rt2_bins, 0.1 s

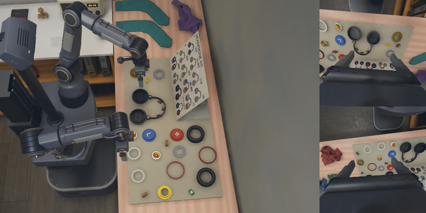R 351 -276 340, 0 0 -100, 0 100 0, 110. L 430 116 256, 0 0 -100, 0 100 0, 110. Base. Camera 457 -783 1706, 3 44 -90, 100 -6 1

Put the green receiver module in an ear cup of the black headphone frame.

0 128 128 128 128 128 128 0 128 128 128 128 128 128 0 128 127 129
